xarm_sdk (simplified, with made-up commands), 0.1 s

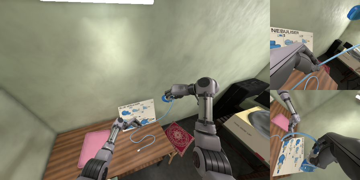R 715 -193 590, 42 13 -90, 8 98 18, 27, tips 15 29 124, 23 71 125, 5 71 125, -12 43 56, -28 40 51. L 664 3 264, -12 -86 -49, -99 12 3, 1, tips 15 -36 126, 21 -52 126, 5 -51 127, -11 -47 121, -28 -48 109. Base. Head 6 40. Camera 245 9 1028, 76 8 -64, 10 -99 0
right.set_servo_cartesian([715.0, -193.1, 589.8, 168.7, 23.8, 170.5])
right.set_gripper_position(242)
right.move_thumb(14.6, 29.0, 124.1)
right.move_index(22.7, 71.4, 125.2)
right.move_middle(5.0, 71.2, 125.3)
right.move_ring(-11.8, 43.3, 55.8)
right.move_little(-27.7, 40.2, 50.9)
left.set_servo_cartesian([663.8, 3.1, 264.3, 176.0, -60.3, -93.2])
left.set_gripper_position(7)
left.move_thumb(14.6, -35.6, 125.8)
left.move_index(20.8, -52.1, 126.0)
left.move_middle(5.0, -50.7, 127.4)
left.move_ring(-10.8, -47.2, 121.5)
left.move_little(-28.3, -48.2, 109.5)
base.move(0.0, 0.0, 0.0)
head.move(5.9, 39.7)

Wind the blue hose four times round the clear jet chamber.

right.set_servo_cartesian([697.9, -232.1, 568.7, 168.8, 20.3, 165.0])
right.set_gripper_position(112)
right.move_thumb(20.3, 69.8, 104.2)
right.move_index(20.7, 47.9, 117.3)
right.move_middle(5.0, 48.4, 115.3)
right.move_ring(-11.7, 43.4, 55.8)
right.move_little(-27.6, 40.3, 50.9)
left.set_servo_cartesian([655.0, 1.5, 257.3, 175.2, -57.2, -94.9])
left.set_gripper_position(0)
left.move_thumb(16.6, -56.8, 118.0)
left.move_index(19.8, -42.6, 122.4)
left.move_middle(5.0, -41.9, 123.1)
left.move_ring(-10.6, -47.2, 121.3)
left.move_little(-28.5, -48.9, 109.4)
base.move(0.1, 0.1, 0.0)
head.move(5.8, 39.8)
